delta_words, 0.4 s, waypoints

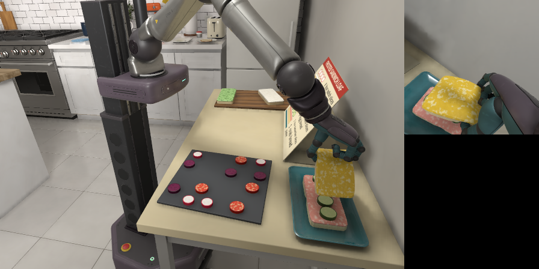R 304 381 547, -1 100 0, 97 1 -22, 38, tips 15 9 115, 15 81 110, 6 43 73, -9 40 65, -21 39 59. Base. Camera 522, -2 47 88, 100 4 0

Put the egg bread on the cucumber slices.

R down 74 cw 1 close 1t500500501i500499500m500500500r500500500l500500500 B500499500
